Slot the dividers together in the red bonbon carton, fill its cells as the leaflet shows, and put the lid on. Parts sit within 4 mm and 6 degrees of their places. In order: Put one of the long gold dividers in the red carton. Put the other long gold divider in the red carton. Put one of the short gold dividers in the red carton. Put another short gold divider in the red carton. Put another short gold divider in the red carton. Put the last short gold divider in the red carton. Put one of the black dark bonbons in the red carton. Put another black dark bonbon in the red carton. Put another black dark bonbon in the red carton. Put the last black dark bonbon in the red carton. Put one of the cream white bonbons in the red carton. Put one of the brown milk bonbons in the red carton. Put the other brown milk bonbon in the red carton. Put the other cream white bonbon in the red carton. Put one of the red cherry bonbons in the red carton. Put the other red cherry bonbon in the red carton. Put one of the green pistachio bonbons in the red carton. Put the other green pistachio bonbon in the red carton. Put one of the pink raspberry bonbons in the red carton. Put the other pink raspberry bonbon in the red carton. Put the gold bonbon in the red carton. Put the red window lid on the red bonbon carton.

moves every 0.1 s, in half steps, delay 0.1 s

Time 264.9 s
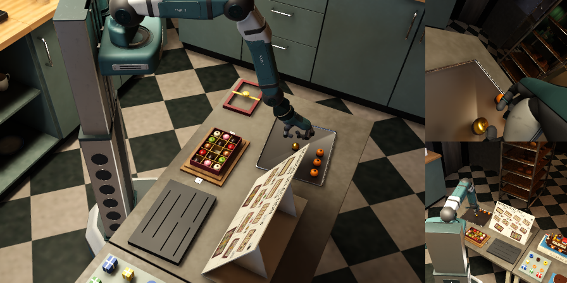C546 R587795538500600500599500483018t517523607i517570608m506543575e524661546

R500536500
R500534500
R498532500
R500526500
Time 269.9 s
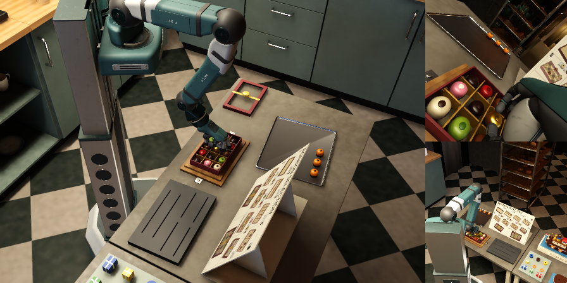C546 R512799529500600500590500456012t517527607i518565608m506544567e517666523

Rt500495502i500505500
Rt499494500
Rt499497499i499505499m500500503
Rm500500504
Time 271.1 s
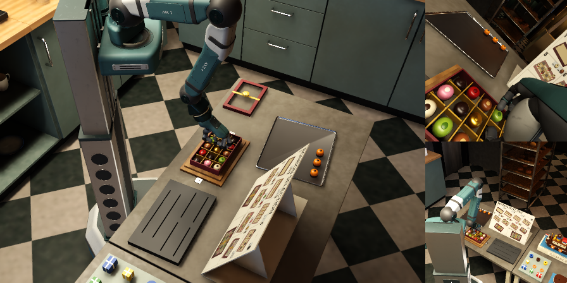C546 R510790526491600503589510455019t516523607i517570608m506544574e513652520

R484480452515504534500
R483480450515502532500
R483480450517502530500
R482480452519502530500
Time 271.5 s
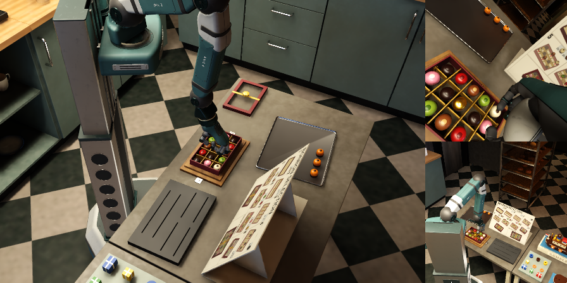C546 R505785515466593514581537455019t516523607i517570608m506544574e504638515

R482480452519502528500
R484482458518500524500
R489488469514500517500
R494494481509500509500
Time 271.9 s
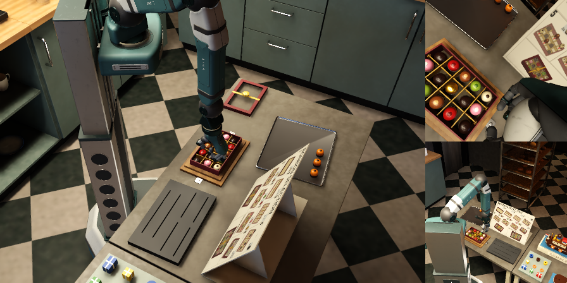C546 R501781507449582526572557461019t516523607i517570608m506544574e497634510

hold
R500500498
R500500500500500500500
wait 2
Ri503494503
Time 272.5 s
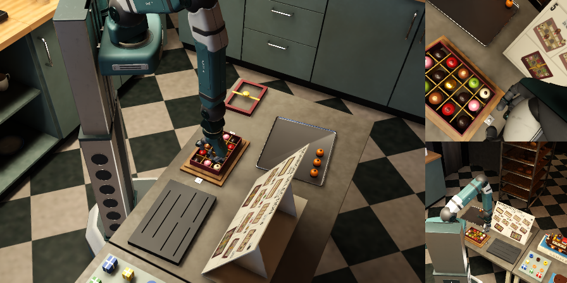C546 R501780505447580529570560462019t516523607i517570608m506544574e495634508

hold
Ri503496503
Ri502501503
Ri502512504
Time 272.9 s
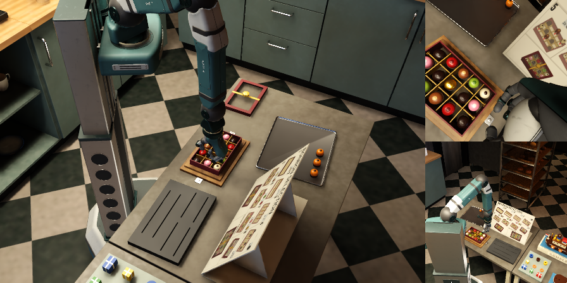C546 R501780505447580529570560462016t516523607i520565611m506544574e495634508

hold
Ri501512503
Ri501513502
Ri501513501
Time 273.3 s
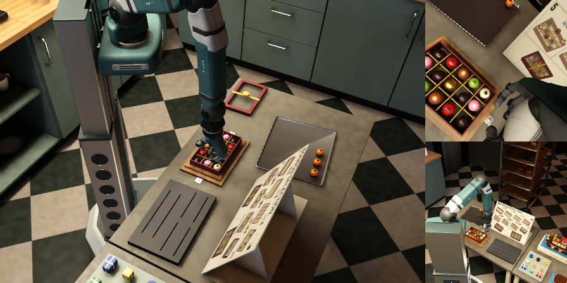C546 R501780505447580529570560462023t516523607i522579615m506544574e496634508

Ri501513501
Ri501513500
Ri501513499
R500498502i501513498
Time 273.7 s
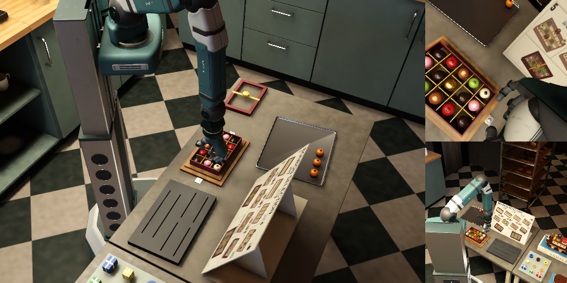C546 R501780505447580529570560462031t516523607i523596617m506544574e496634508

R500498520500502500500i501513497
R498498544500504500500i501513496
R497496576i501513495
R497494600500502500500i501513495
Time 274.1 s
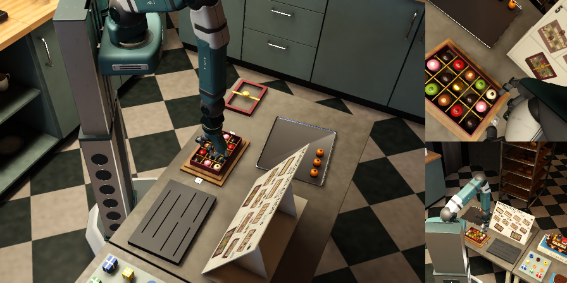C546 R501780512448580529570560461039t516523607i524612613m506544574e497633510

R496494610i501511495
R496496608500498500500i501508496
R496496586i500506497
R496496560500498500500i500505498
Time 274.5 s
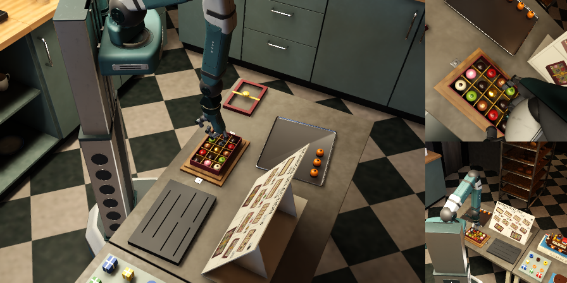C546 R500779532448580529570560461045t516523607i525624608m506544574e505631524

R499498530i500504499
Ri500504499
R500500500i500504499
Ri501504498
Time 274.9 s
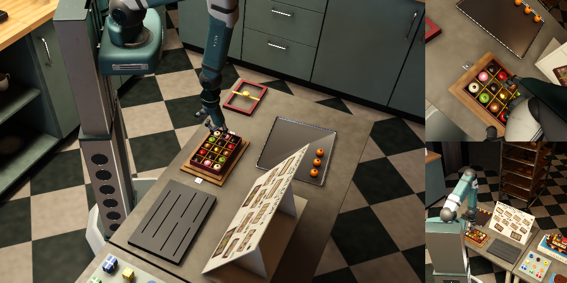C546 R499778540447580529570560462049t516523607i525630606m506544574e509631531

Ri501504498
Ri501504497
Ri500504497
Ri500504497
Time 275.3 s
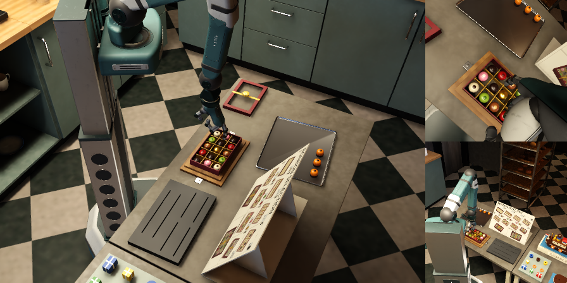C546 R499778540447580529570560462052t516523607i526636603m506544574e509631531

hold
Ri500503498
Ri500503498
Ri500503498
Ri500502498
hold
R500502500
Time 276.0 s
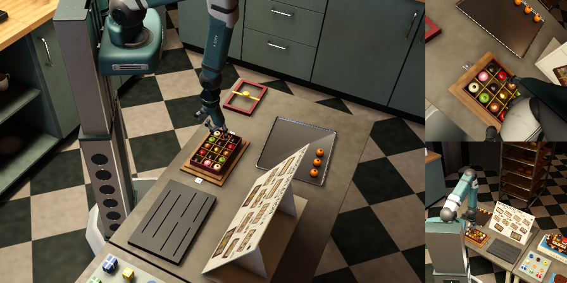C546 R499778540447580529570560462055t516523607i526643598m506544574e509631531

R500510500
R500522500
R500528500
R500528500
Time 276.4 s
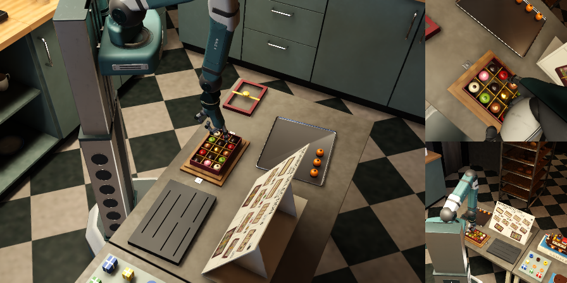C546 R499781540447580529570560462055t516523607i526643597m506544574e510633531

R500528500
R500526500
R500516500
hold
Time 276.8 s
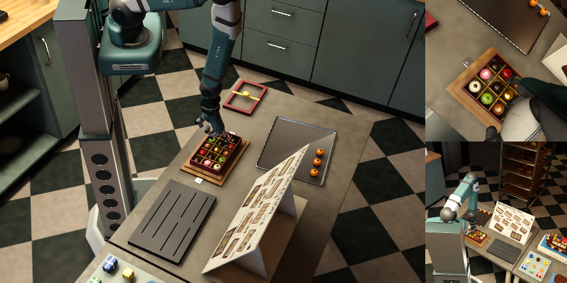C546 R499787540447580529570560462055t516523607i526643597m506544574e513640530

R500500498
R498500498
R498500496
R496500496
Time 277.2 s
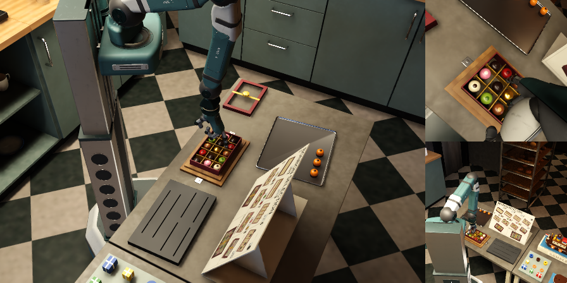C546 R499787540447580529570560462055t516523607i526643597m506544574e513640529

hold
R500498500
R500490500
R500482498
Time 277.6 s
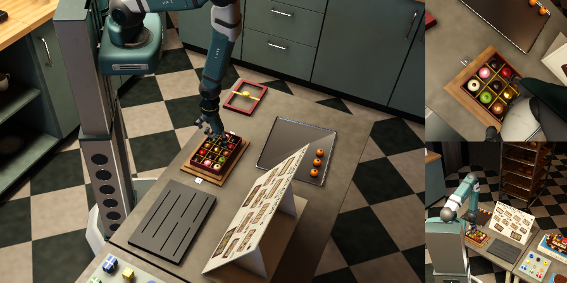C546 R499787539447580529570560462055t516523607i526643597m506544574e512640528

R498486478
R497494451
R496498437
R496500435
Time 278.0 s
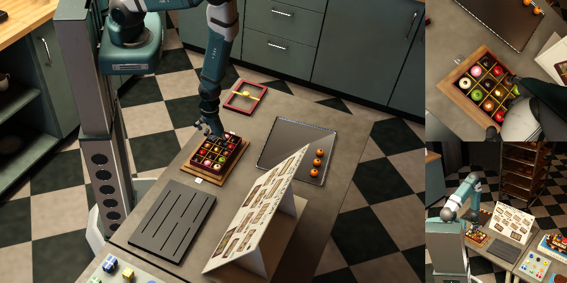C546 R499785532447580529570560462055t516523607i526643597m506544574e509637524

R496506457
R499512484
R500510500
R500506500
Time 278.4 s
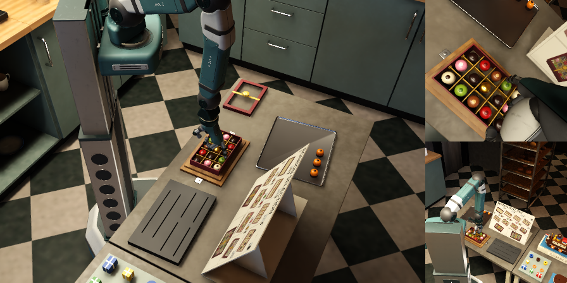C546 R498786525447580529570560462055t516523607i526643597m506544574e505638517

R498502500i501501499
R494500497
R494500497i501501499
R492500499
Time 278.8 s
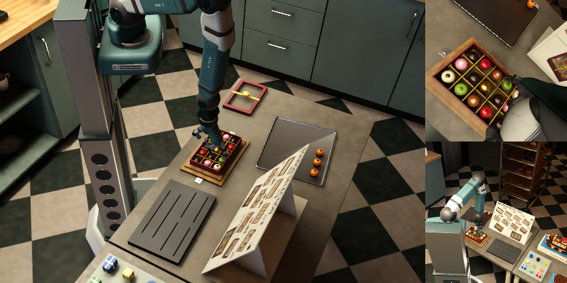C546 R497787525447580529570560462055t516523607i527644596m506544574e505639516

Ri499500500
hold
R500494500
R500486498
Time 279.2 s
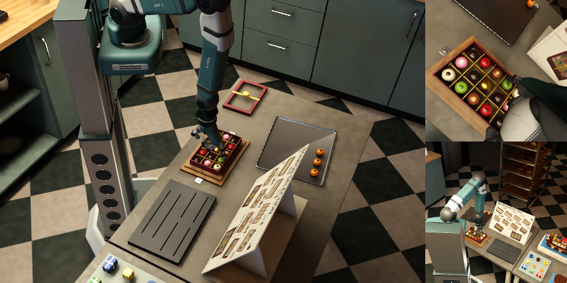C546 R497787525447580529570560462055t516523607i527644596m506544574e505639516

R495488487
R488494473
R485500462
R486502460
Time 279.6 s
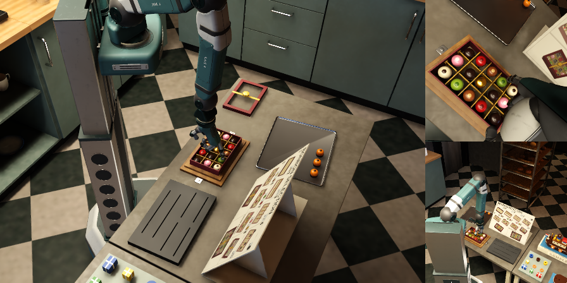C546 R495785521447580529570560462055t516523607i526644596m506544574e502637514

R490506475
R497510492
R500510500
R500506500
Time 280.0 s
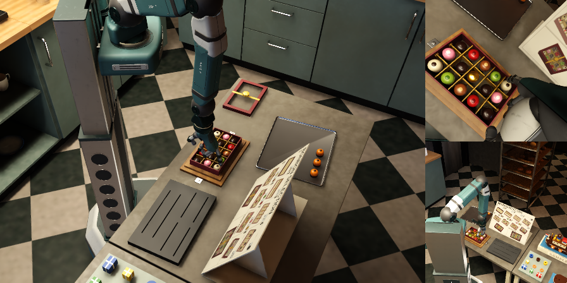C546 R493786517447580529570560462055t516523607i526644596m506544574e499638509

R498504500i501499501
R496504498
R494502499i501498502
R492502499i500497503
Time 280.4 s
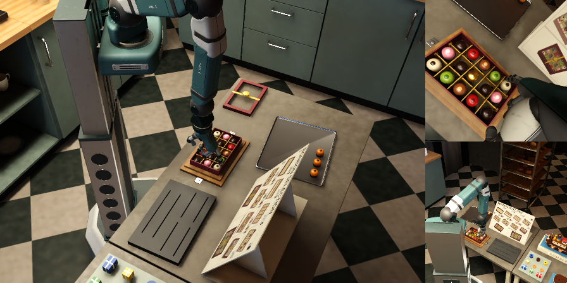C546 R493786516448581528571559461056t516523607i528644596m506544574e499639509

Ri498496505
Ri496495506
R498496502i494494507
R498488502502500502500i497499502
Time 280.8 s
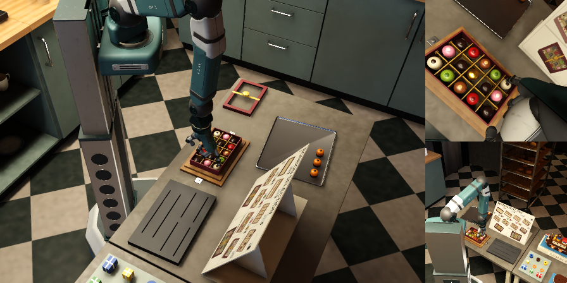C546 R492786516448581528571559461054t516523607i526641600m506544574e499639508

R484488517i500502498
R469494533i502503496
R460500544i503504495
R458502546i502504495
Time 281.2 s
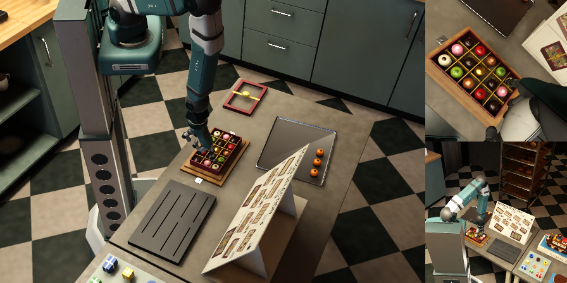C546 R488785521447580528570560462054t516523607i525641601m506544574e498637509

R471506531
R489512511i501504495
R498510502
R500506500i501503496
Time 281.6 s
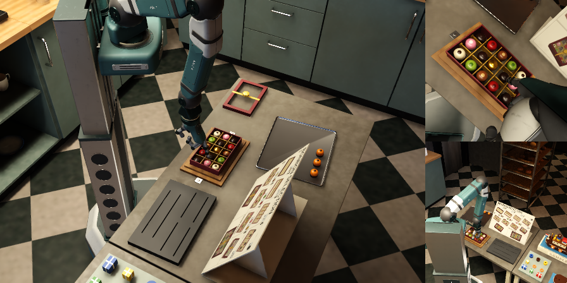C546 R483786526447580529570560462056t516523607i527644596m506544574e500640509

R504502502i500500499
R506500505i500499501
R508500505i500497503
R506500505
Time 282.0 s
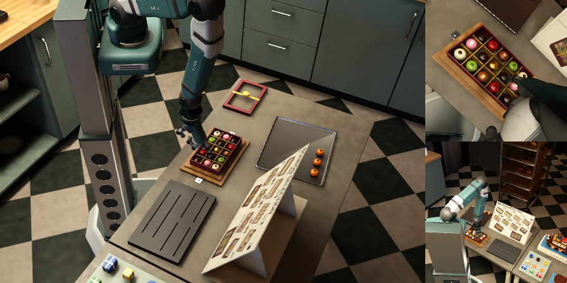C546 R483787527447580529570560462056t516523607i527645594m506544574e501641509

R504500502
hold
Ri500499501
Ri500500501
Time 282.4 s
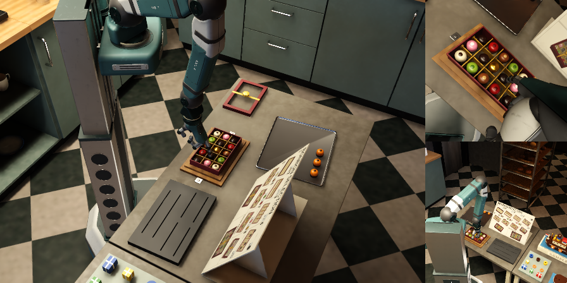C546 R484787527447580529570560462055t516523607i527643597m506544574e501641510

hold
Ri500501500
Ri500501498
R500494500i500504495
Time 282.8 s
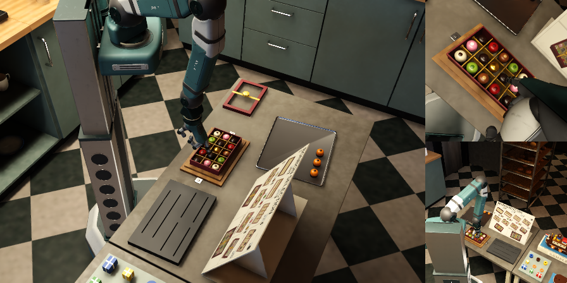C546 R484787527447580529570560462055t516523607i527643597m506544574e501641510

R498486500
R478488494
R453496488500498500500i500501498
R441500482i500499501
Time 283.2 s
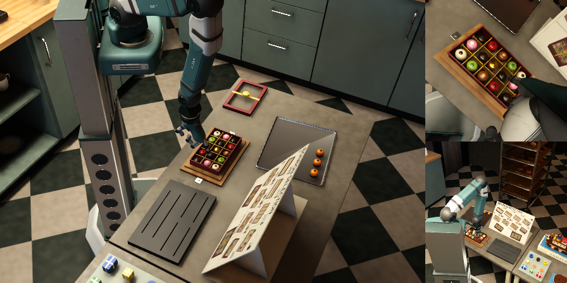C546 R481785526447580528570560462057t516523607i527647593m506544574e500639509

R439500482500500500500
R459504488i500502498
R482510496
R498508500i500502498
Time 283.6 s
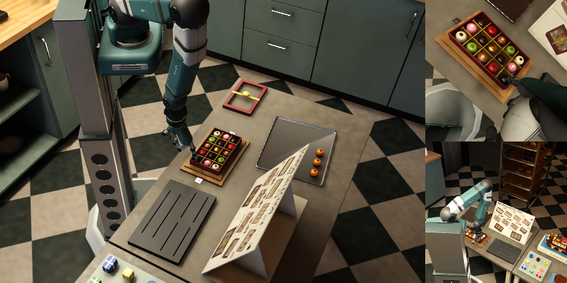C546 R471785523447580528571560462056t516523607i527645595m506544574e490640499

R502504500i500499502
R502502500i500498502
R502500502i500499500
R504500504
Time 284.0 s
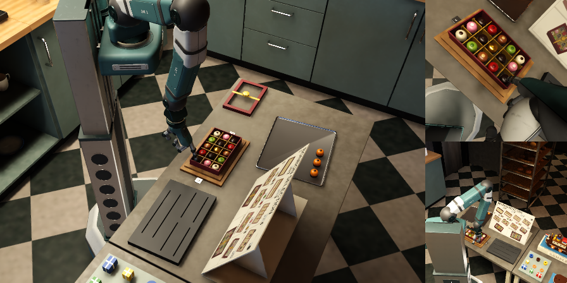C546 R471786523447580528571560462056t516523607i527645595m506544574e490642499

R506500505i501498502
Ri500499502
hold
R500496500i500499502
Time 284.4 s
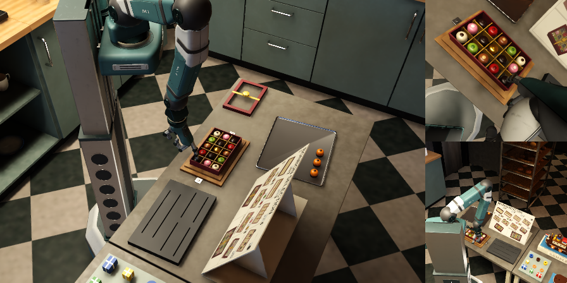C546 R472786524447580528571560462055t516523607i527644596m506544574e492642500

R500490500i500498502
R512490505i500499501
R527494515500498500500
R552500525500494500500i500501499
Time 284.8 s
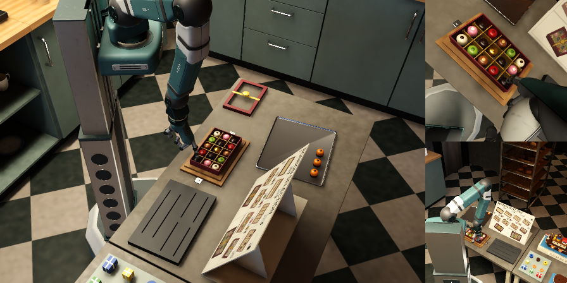C546 R473785525447580528571560462055t516523607i527642598m506544574e492640501

R573500535500494500500i500501499
R584500542500496500500
R586500544
R586500542500502500500
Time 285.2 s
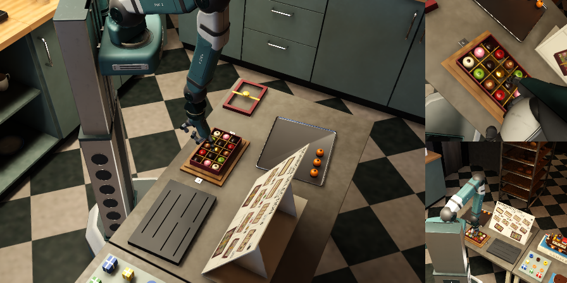C546 R489785532446580526572560465055t516523607i527643597m506544574e504638516

R585500540500506500500
R567500532500506500500
R546500522500506500500
R525504510
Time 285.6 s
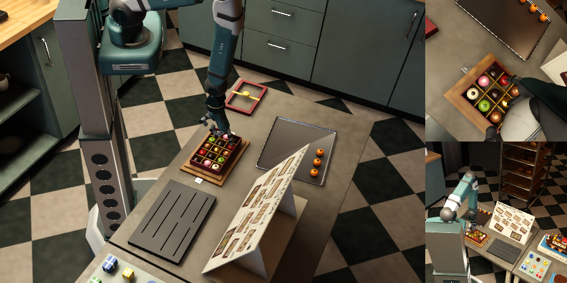C546 R505785541446580528571560463055t516523607i527644597m506544574e512637531

R510510503
R500510500
R500506500
R498504500
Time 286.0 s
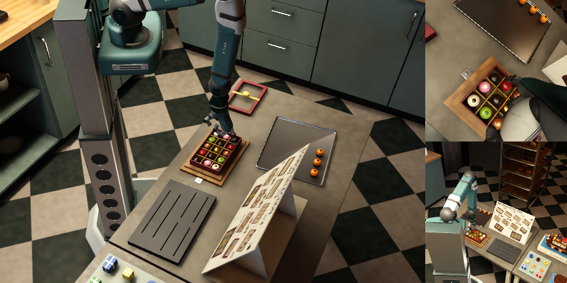C546 R507786542447580528571560462055t516523607i527644597m506544574e514638534

R494504499
R492504497i500500499
R492502497i500501499
R492502499i498500500
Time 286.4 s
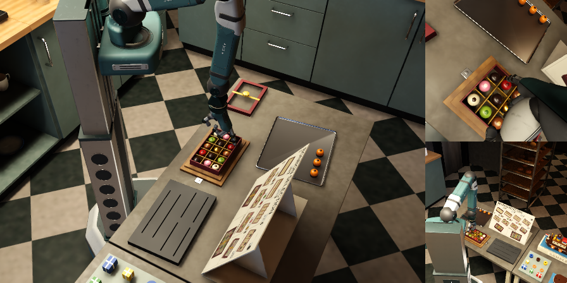C546 R506786541448581528571559462056t516523607i528645595m506544574e514639533

Ri496498502
R498496500i495498502
R498488502i495496505
R497490514i499497503
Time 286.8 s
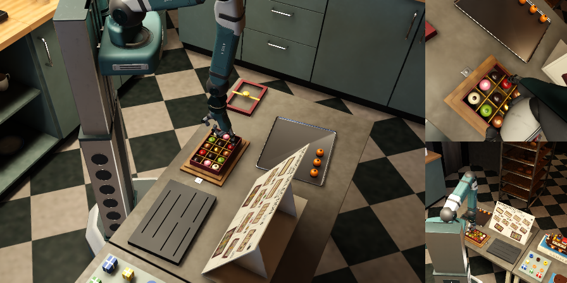C546 R505786541447580528571560462055t516523607i524644596m506544574e514639533

R493494529i502499501
R492498541i503501499
R492500543
R493506528
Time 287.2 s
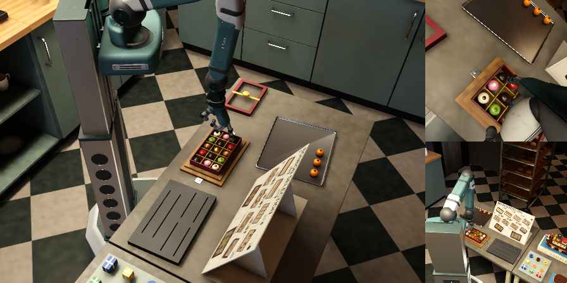C546 R504785548447580528570560462055t516523607i526643597m506544574e514637538

R497512510
R500512500
hold
R502502500
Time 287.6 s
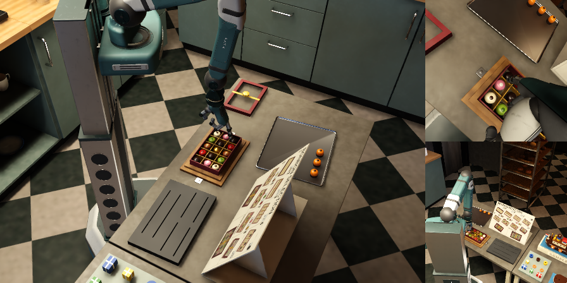C546 R503786550447580529570560462055t516523607i526643597m506544574e516639541

R504500498
R506500499
R508500499i501500500
R506500499
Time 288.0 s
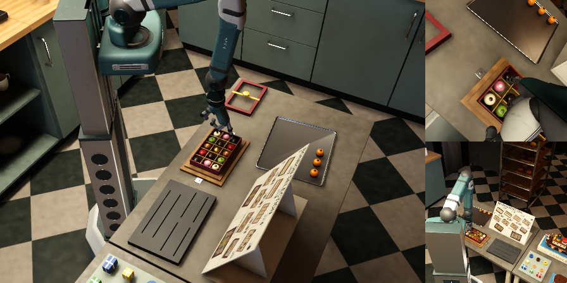C546 R504787550447580529570560462055t516523607i526643597m506544574e516639541

hold
R500494500
R498486498
R498486484
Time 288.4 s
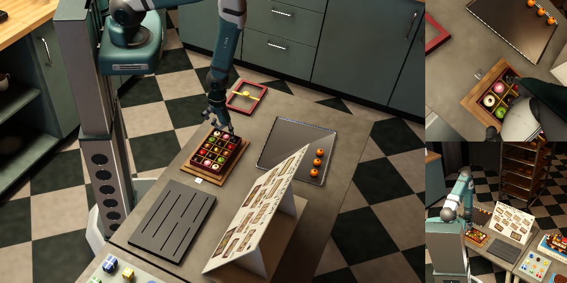C546 R505786550447580529570560462055t516523607i527643597m506544574e516639541

R495492465500502500500
R497496470
hold
hold
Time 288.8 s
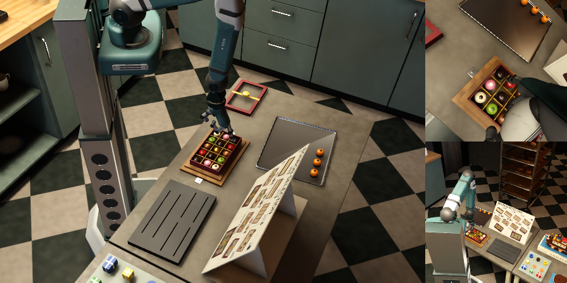C546 R504784545447580529570560461055t516523607i527643597m506544574e514637537

hold
R496496455500502500500
R490492409500504500500
R488488388500504500500
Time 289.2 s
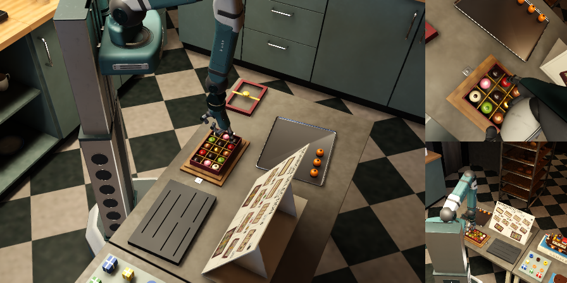C546 R504784539448580529570560461055t516523607i527643597m506544574e512636533

R488488390
R490488395500498500500
R489490399500496500500
R492492417500496500500
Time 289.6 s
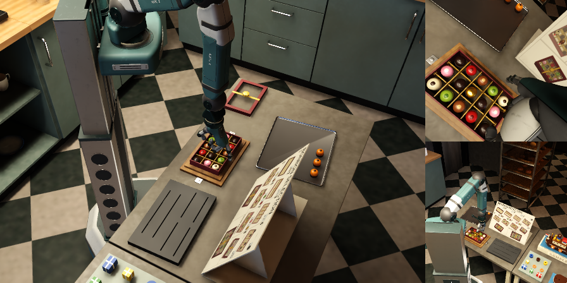C546 R502781516448580530569560460055t516523607i527643597m506544574e502634515

R495494443500496500500
R499496472
hold
hold
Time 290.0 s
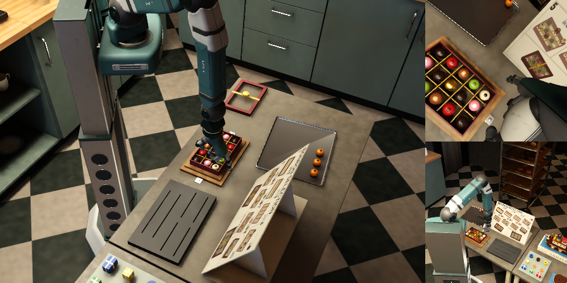C546 R501780505447580529570561462055t516523607i527643597m506544574e495634508

hold
R504502520
R508504545500502500500
R513506574
